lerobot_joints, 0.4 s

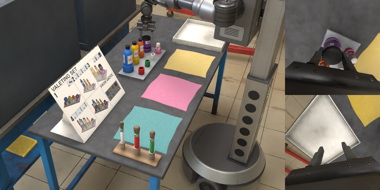R joints 106 52 -117 132 -73 -2 7, 393 -332 192, 0 0 -100, 35 94 0, 59. L joints 87 -15 -126 38 -64 25 77, 621 5 98, 0 0 -100, -96 -29 0, 57. Torso joints 804. Base. Camera -335 1678 1110, 40 -69 -60, -86 -51 0
{"right_j1.pos": 106.0, "right_j2.pos": 52.3, "right_j3.pos": -116.6, "right_j4.pos": 132.1, "right_j5.pos": -73.2, "right_j6.pos": -2.0, "right_j7.pos": 7.4, "right_grip.pos": 53, "left_j1.pos": 87.3, "left_j2.pos": -15.1, "left_j3.pos": -125.5, "left_j4.pos": 38.5, "left_j5.pos": -64.5, "left_j6.pos": 24.8, "left_j7.pos": 76.8, "left_grip.pos": 52, "t1.pos": 803.9, "forward.pos": 0.0, "left.pos": 0.0, "turn_left.pos": 0.0}

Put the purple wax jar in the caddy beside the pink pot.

{"right_j1.pos": 106.0, "right_j2.pos": 52.4, "right_j3.pos": -116.6, "right_j4.pos": 132.1, "right_j5.pos": -73.2, "right_j6.pos": -2.0, "right_j7.pos": 7.4, "right_grip.pos": 53, "left_j1.pos": 86.6, "left_j2.pos": -15.3, "left_j3.pos": -125.9, "left_j4.pos": 37.8, "left_j5.pos": -64.0, "left_j6.pos": 24.5, "left_j7.pos": 76.7, "left_grip.pos": 48, "t1.pos": 804.0, "forward.pos": 0.0, "left.pos": 0.0, "turn_left.pos": 0.0}
